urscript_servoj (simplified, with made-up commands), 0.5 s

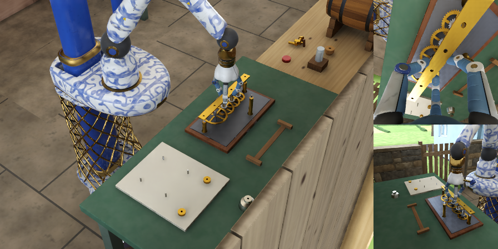R joints -31 24 -10 113 6 43 18, 447 158 919, 0 0 -100, 100 -1 0, 42, tips 0 -22 149, 28 16 147, -28 16 147. Torso joints 531. Base. Camera 1177 -971 2094, -45 55 -70, 79 61 -4
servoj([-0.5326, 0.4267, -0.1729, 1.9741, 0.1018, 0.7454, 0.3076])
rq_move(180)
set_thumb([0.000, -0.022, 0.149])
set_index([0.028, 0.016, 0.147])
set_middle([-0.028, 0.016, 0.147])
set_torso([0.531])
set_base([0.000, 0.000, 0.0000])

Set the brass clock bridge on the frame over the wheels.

servoj([-0.5278, 0.4463, -0.1695, 1.9731, 0.1063, 0.7270, 0.3027])
rq_move(206)
set_thumb([0.000, -0.002, 0.140])
set_index([0.027, 0.005, 0.145])
set_middle([-0.027, 0.006, 0.145])
set_base([0.000, 0.000, -0.0002])
